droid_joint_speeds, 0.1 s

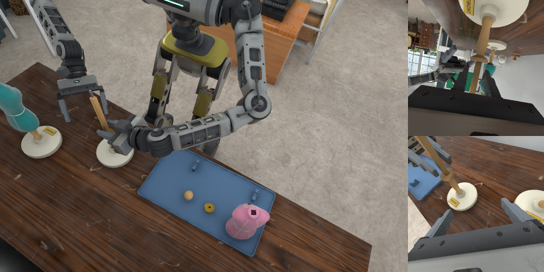R joints 76 62 -99 120 -134 28 -144, 470 -130 99, 55 54 -63, 70 -72 0, 110. L joints 62 31 -70 78 -50 52 -75, 505 -13 147, -3 -93 -36, 100 -4 0, 33. Torso joints 358. Base. Camera 794 390 794, -52 -17 -84, -43 90 8

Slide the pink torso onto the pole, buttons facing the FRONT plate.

[0.00, 0.01, -0.01, -0.01, 0.01, -0.02, -0.01, 0.00, 0.19, 0.24, -0.01, 0.17, -0.02, 0.14, 0.26, 0.34, 0.000, 0.000, 0.000, 0.00]
